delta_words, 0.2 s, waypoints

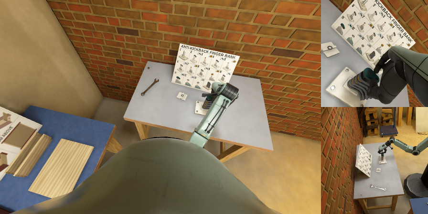R 336 718 523, 10 99 4, 20 -6 98, 9, tips 22 36 129, 24 73 131, 8 54 77, -13 51 68. Base. Camera 1709, 0 85 53, 100 0 0

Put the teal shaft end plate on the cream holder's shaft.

R left 1 up 1 tipaway 1 tipright 1 close 9t501504497i502491496m500500500r500500500 B500500500
